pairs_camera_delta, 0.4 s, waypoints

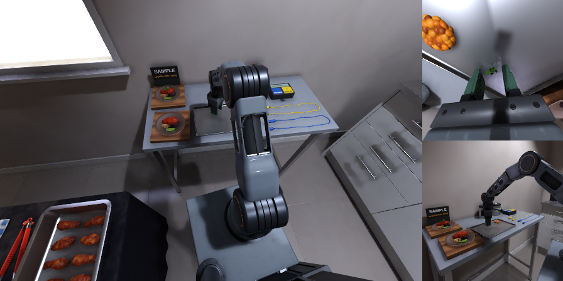R 29 -167 852, 0 56 83, -49 72 -49, 36. Base. Camera 645, 0 -56 -83

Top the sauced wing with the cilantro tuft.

position x=+0 y=+8 z=+10
